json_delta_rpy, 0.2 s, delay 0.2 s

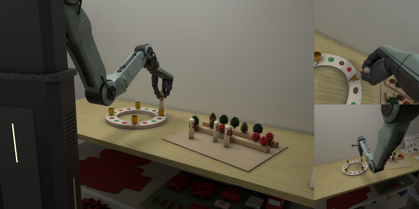R 685 -168 134, 3 -2 -100, 84 -54 4, 12, tips 20 39 148, 31 70 150, 9 70 150, -13 52 68. Base. Camera -813 -559 506, 93 26 -26, 27 -96 1

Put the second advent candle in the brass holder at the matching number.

{"arm": {"position": {"x": -0.8, "y": 0.3, "z": -8.7}, "grip": 0.00, "thumb": {"thumb_x": 1.0, "thumb_y": 1.1, "thumb_z": 0.0}}}
